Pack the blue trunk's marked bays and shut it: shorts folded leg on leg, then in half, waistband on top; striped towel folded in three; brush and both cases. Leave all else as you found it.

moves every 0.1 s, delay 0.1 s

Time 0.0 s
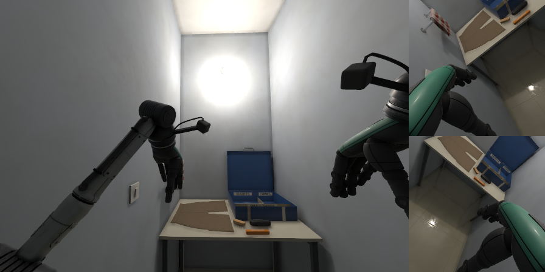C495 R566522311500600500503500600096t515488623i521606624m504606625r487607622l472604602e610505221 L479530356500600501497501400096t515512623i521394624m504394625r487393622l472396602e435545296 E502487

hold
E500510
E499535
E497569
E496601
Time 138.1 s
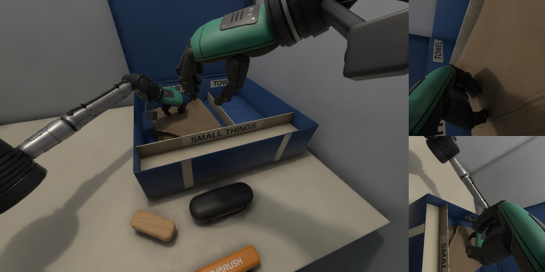C541 R501529310486591540404477517029t515525624i521569625m504569625r487570622l472572609e606494251 L468586387484586548407503464031t515477624i521431625m504430625r487429622l472428610e417549281 E500522

L501495501i501501500
L505486502
L507478504
L508475504t500499500i500499500
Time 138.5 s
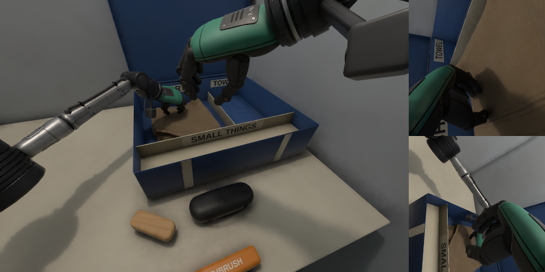C541 R501529310486591540404477517029t515525624i521569625m504569625r487570622l472572609e606494250 L469583386484587547407502464032t515478625i522432625m504430625r487429622l472428610e418547281 E500522

L509474503i499499500
L509476503t500498500i499499500
L508475503t500499500
L508478503
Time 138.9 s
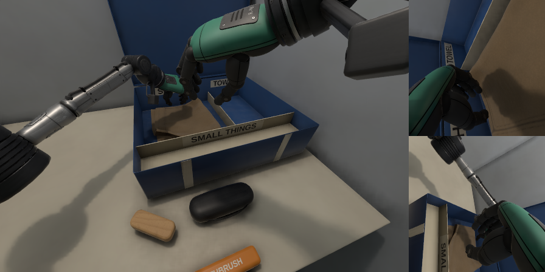C541 R501529310486591540404477517029t515525624i521569625m504569625r487570622l472572609e606494251 L472573388484587547407502464031t515477625i521431625m504430625r487429622l472428610e422543284 E500522

L505485502
hold
hold
hold
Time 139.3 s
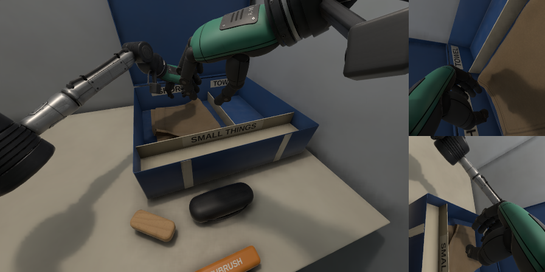C541 R501529310486591540404477517029t515525624i521569625m504569625r487570622l472572609e606494251 L474567389483587547407502464031t515477625i521431625m504430625r487429622l472428610e424539285 E500522

L506503506503496498500
L513506513505493497500
L517508517507491496500
L516507517507490496500
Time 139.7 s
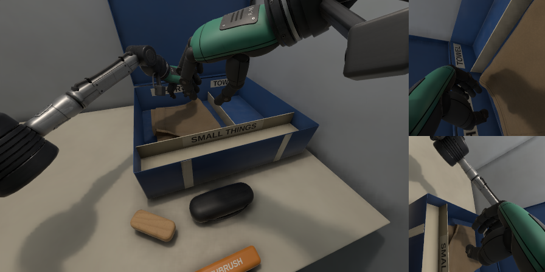C541 R501529310486591540404477517029t515525624i521569625m504569625r487570622l472572609e606494251 L477568392483586549409505459031t515477625i521431625m504430625r487429622l472428610e427540286 E500522

L515508516507490496500
L514508516506491496500
L511510511504494498500
L506511505
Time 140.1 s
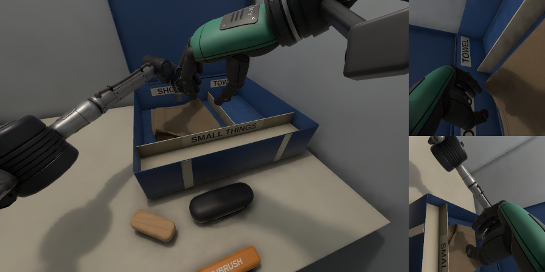C541 R501529310486591540404477517029t515525624i521569625m504569625r487570622l472572609e606494251 L483571399481582554416515448031t515477625i521431625m504430625r487429622l472428610e434542287 E500522

L502511503501500500500
L501511502
L502511502
L502511502
